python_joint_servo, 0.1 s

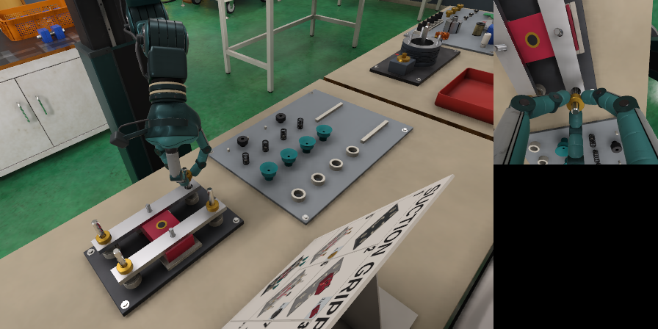R joints 20 -5 112 -15 -69 -158, 381 -139 937, 0 0 -100, -74 67 0, 18, tips 0 -17 151, 15 9 151, -15 9 151. Torso joints 835. Base. Camera 817 -337 1350, -59 48 -66, 67 74 -6
arm.servo_j([0.355, -0.089, 1.949, -0.256, -1.209, -2.751])
arm.gripper.move(0.018)
arm.move_thumb(0.000, -0.017, 0.151)
arm.move_index(0.015, 0.009, 0.151)
arm.move_middle(-0.015, 0.009, 0.151)
torso.move(0.835)
base.move(0.000, 0.000, 0.000)

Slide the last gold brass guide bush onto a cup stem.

arm.servo_j([0.355, -0.096, 1.908, -0.262, -1.161, -2.736])
arm.gripper.move(0.003)
arm.move_thumb(0.000, -0.009, 0.148)
arm.move_index(0.005, 0.001, 0.146)
arm.move_middle(-0.004, 0.001, 0.145)
